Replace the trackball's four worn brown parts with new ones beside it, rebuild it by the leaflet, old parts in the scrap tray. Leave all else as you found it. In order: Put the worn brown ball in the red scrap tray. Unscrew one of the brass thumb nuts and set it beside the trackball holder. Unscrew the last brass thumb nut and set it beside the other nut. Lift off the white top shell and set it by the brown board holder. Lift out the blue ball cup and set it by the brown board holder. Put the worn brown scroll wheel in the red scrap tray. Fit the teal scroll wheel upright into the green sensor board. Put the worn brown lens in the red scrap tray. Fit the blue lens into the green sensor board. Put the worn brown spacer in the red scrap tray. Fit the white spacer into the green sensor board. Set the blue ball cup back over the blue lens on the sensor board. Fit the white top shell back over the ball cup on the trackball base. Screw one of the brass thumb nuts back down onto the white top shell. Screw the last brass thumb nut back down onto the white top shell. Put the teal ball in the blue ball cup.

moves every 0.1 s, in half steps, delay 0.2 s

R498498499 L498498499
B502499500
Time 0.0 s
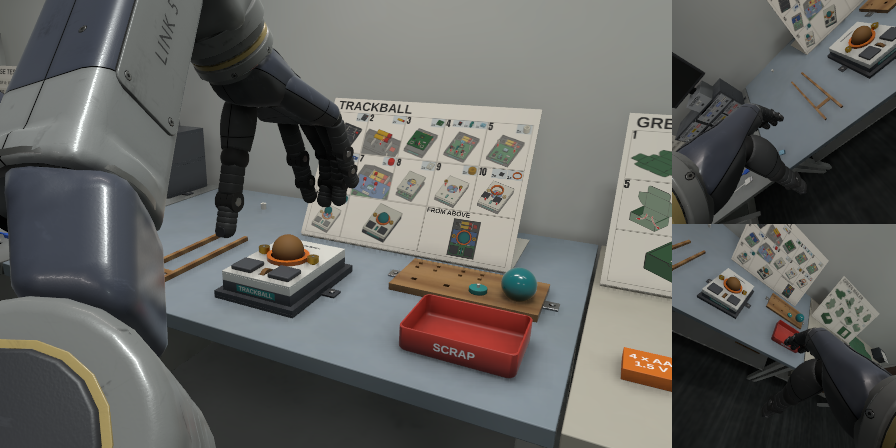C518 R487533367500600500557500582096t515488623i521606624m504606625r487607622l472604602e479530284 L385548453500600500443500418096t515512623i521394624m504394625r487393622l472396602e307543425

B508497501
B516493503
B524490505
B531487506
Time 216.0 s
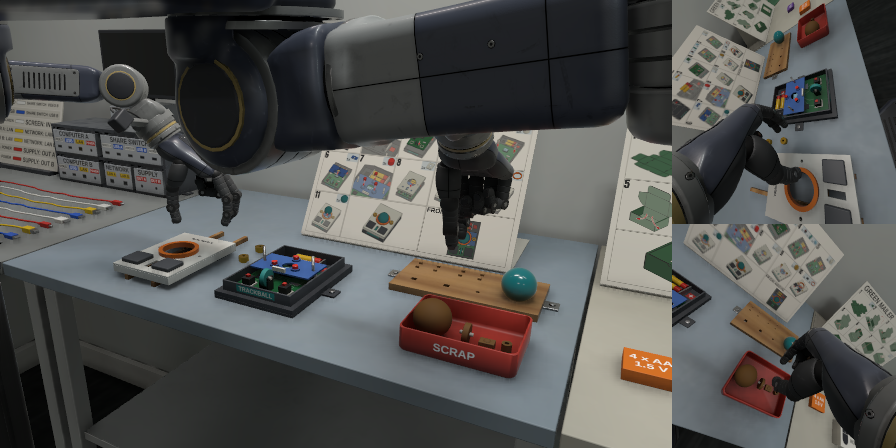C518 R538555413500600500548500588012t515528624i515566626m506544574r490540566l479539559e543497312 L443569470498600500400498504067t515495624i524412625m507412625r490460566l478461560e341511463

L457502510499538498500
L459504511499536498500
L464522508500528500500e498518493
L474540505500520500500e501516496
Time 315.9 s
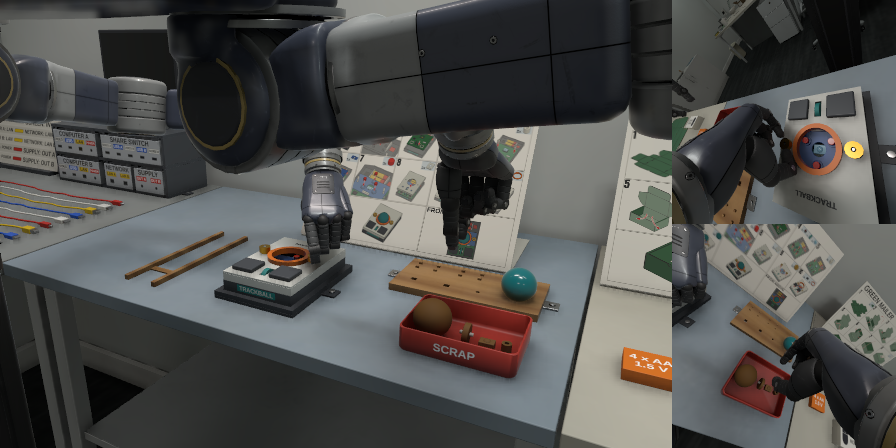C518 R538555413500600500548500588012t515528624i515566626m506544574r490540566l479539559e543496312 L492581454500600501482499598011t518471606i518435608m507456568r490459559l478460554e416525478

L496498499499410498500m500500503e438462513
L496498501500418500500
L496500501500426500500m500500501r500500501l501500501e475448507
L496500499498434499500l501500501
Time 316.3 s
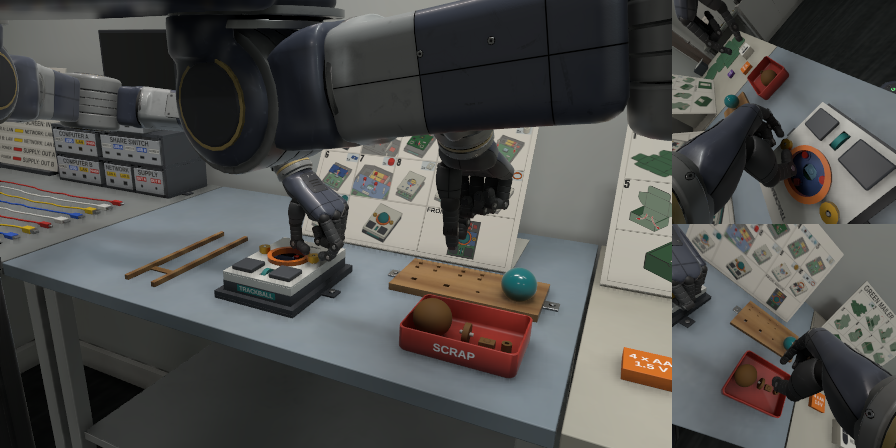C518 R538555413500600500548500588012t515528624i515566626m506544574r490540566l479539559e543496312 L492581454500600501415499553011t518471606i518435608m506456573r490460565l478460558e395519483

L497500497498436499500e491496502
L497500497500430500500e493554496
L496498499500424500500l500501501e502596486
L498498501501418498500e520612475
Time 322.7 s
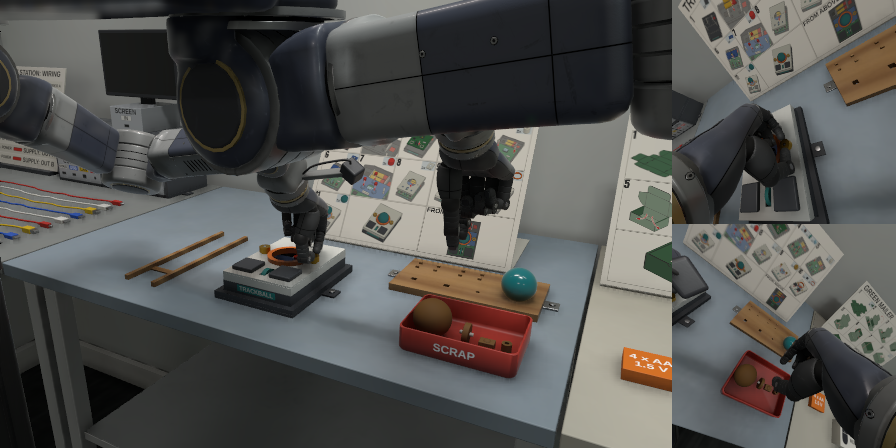C518 R539555413500600500548500588012t515528624i515566626m506544574r490540566l479539559e543496313 L491581454501600500472501404006t517469606i518439608m506456573r490460565l479461559e418545470

L499504502501612502500t499497499m500500497l500500498
L500504500502608501500i500505498m500500497r500499497l500499498e417458525
L498504499500598500500t499496499i501506498m500500497l500499498e443444524
L498504499498588499500t499495498m500500497r500499497l501499498
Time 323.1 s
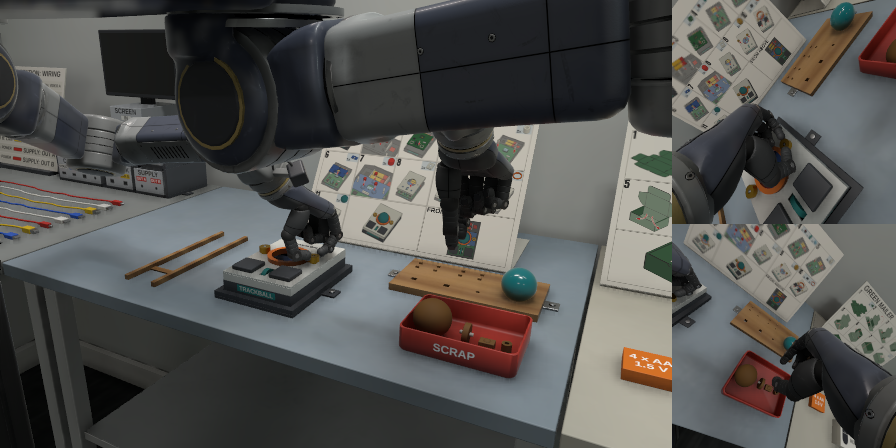C518 R538555413500600500548500588012t515528624i515566626m506544574r490540566l479539559e543496312 L491582454500600500416500446005t518468606i518439607m506456569r490460562l479461556e400540477

L500504500498582499500
L500504500500580500500i501507497m500499497r500499498l500499498
L500502500500580500500
L500502500500584500500
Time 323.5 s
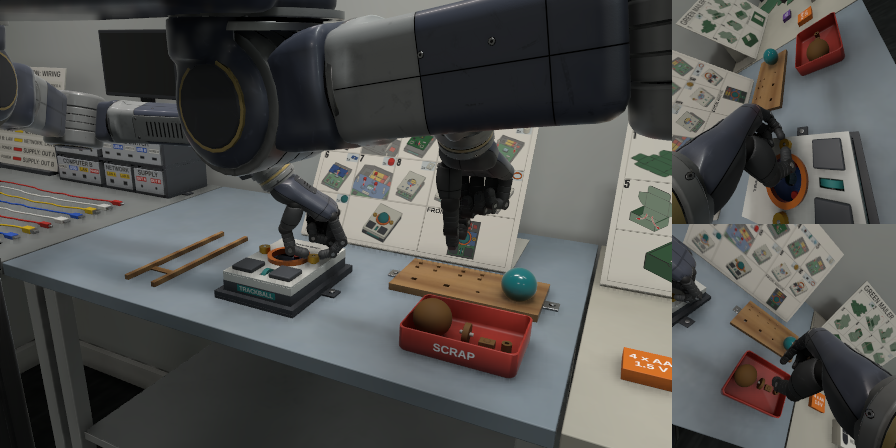C518 R538555413500600500548500588012t515528624i515566626m506544574r490540566l479539559e543496312 L492582454500600500401500510005t518468606i518439608m506456565r490459559l479460554e391530481

L500502500498588499500r499499498l500499498
L501502498498594499500e567504493
L501502498500604500500
L501502498500610500500e606484482
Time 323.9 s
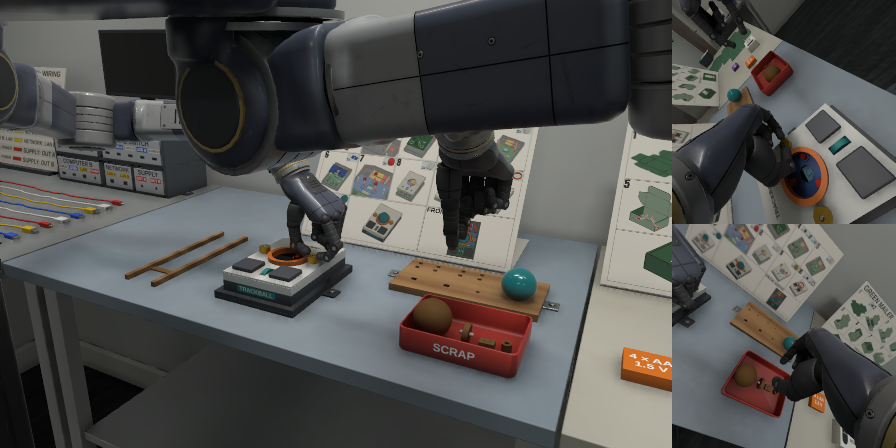C518 R538555413500600500548500588012t515528624i515566626m506544574r490540566l479539559e543496312 L492582454499600500425499566005t518468606i518439608m506455563r490458557l478459552e398531480

L499502496498612499500e612468475
L499502496498614499500
L497502495498614499500e609466456
L497502495500604500500t499497499i501504498
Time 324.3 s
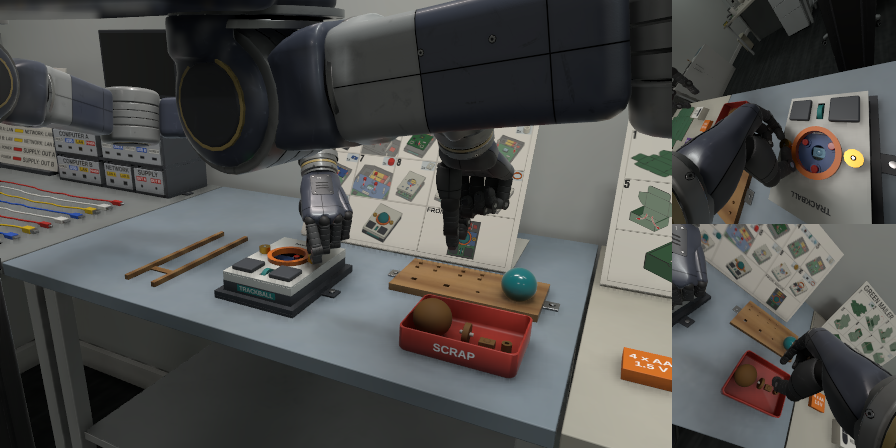C518 R538555413500600500548500588012t515528624i515566626m506544574r490540566l479539559e543496312 L492582453500600501504499600005t518468606i518439608m506455563r490458556l478458551e425526475

L497502497500582500500t500499500i500501500
L497500497498548499500t500501500i500499500
L499500498498498499500t500503500i500497500
L499498498500452500500t500504500i500496500e473506519
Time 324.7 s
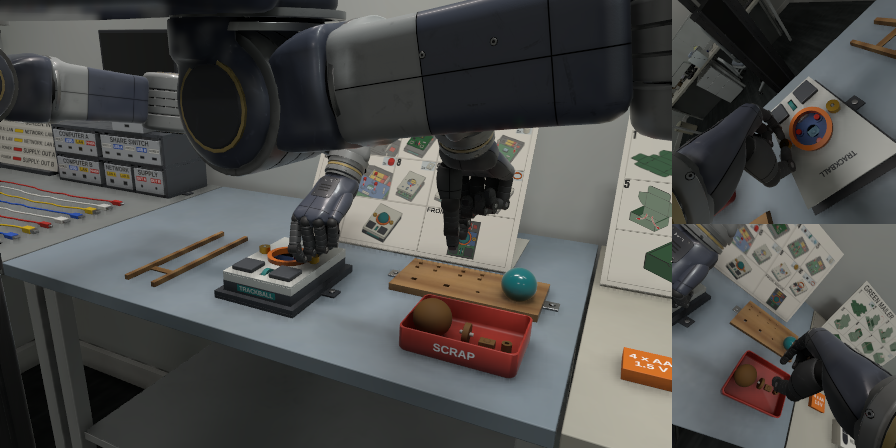C518 R539555413500600500548500588012t515528624i515566626m506544574r490540566l479539559e543496312 L492582453500600501566499575006t518468606i518439608m506455563r490458556l478458551e438522467

L498496499500418500500
L499496502498398499500t499501500i499498500m500501504r500502503l500501501e414522543
L499496502498390499500m500500506r500502506l501502505
L498494501498388499500m500500506r500500505l500502504e389522536
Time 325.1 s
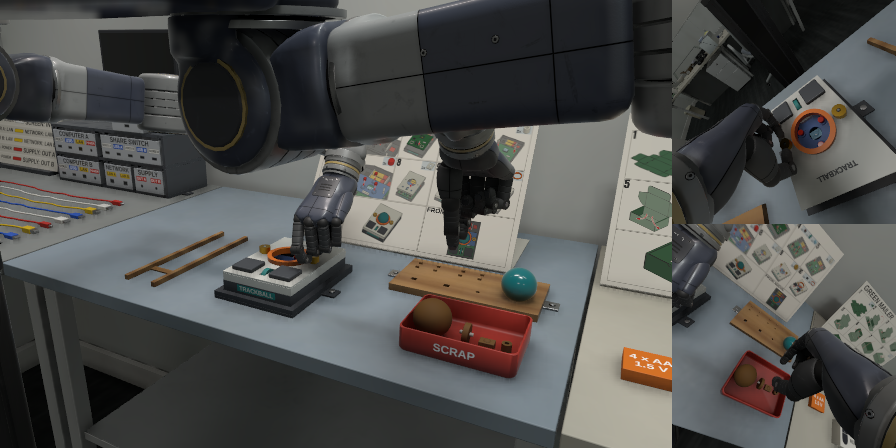C518 R539555413500600500548500588012t515528624i515566626m506544574r490540566l479539559e543496312 L492582453500600501539499592011t518471606i518435608m506455563r490458556l478458551e431523472

L498496501499388498500m500500506r500500503l501502506
L498496501499392498500m500501505r500500502e396508519
L498498501499398498500m500501504r500500502l501501504
L496498501501404498500m500500502r500500502
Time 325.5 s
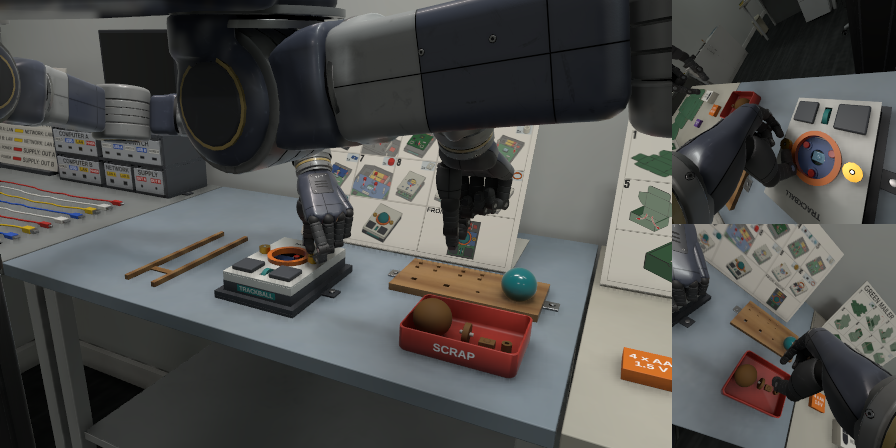C518 R538555413500600500548500588012t515528624i515566626m506544574r490540566l479539559e543496312 L492581454499600501458499591011t518471606i517435608m506456570r490459561l478460556e408528480

L496498499500412500500m500500501r500500502
L496498499498420499500r500500502e470516495
L496500499498420499500r500500502e480566482
L496500499500414500500e498600466
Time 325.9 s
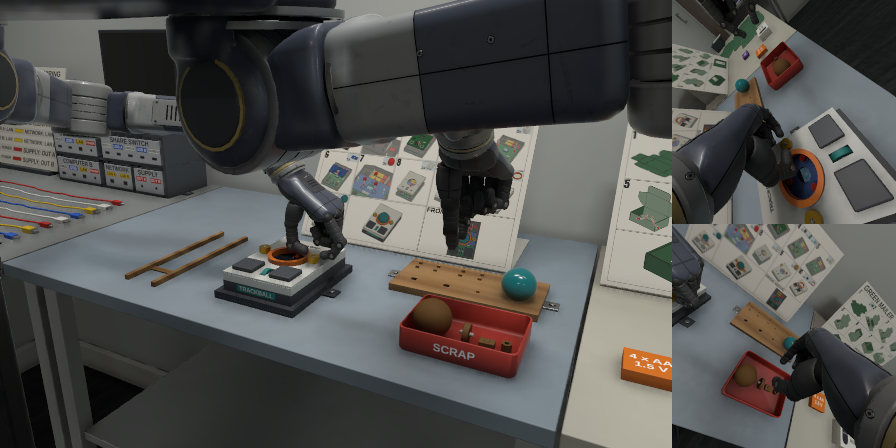C518 R538555413500600500548500588012t515528624i515566626m506544574r490540566l479539559e543496312 L492581454499600501409499541011t518471606i517434608m506456574r490459564l479461559e394525482

L496498499501408498500e523608453
L496500501502400501500
L496502501501392502500t500499501i500502500
L496502499502390501500t500495500i501505500
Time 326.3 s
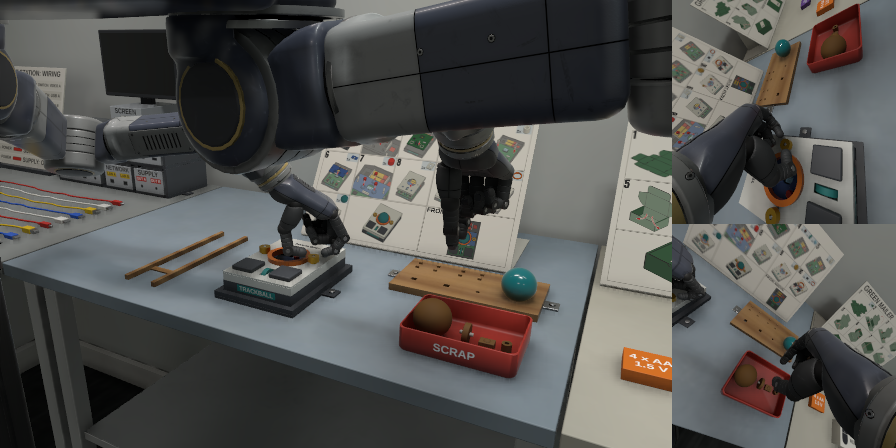C518 R538555413500600500548500588012t515528624i515566626m506544574r490540566l479539559e543496312 L492581454500600499402500479011t518471606i517434608m506457574r490460566l479461560e393543475

L497504497502390501500
L495504496501404502500t500496500i501505500e594514464
L495504496501426502500t501502500i500501500
L496504499501472502500t501500499i500502499m500500499r500500499
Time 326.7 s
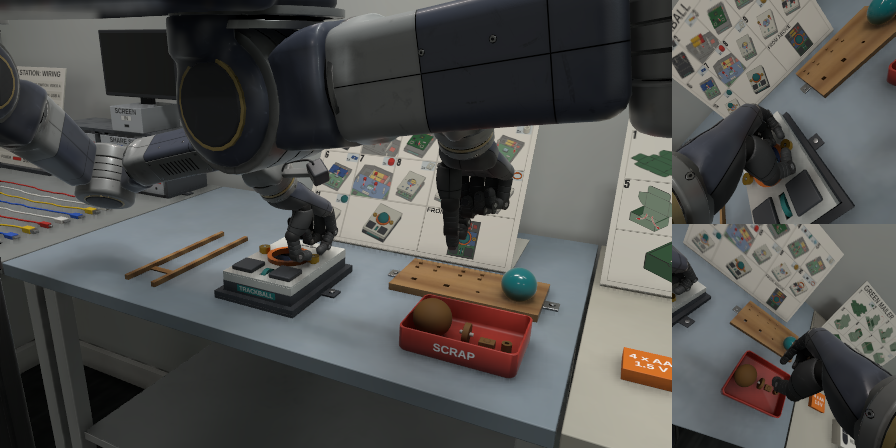C518 R538555413500600500548500588012t515528624i515566626m506544574r490540566l479539559e543496312 L491581454501600500448500415006t517469606i518438608m506457574r490460566l479461560e410552468

L496504501499522504500t501498498i500503498m500500497r500500497l500499498
L496502501499566502500l501500497e439490530
L498502501500594500500t500496499i501504499m500500497r500500497
L499502502501608502500t499497499m500500497r500500497l500500497e402478535
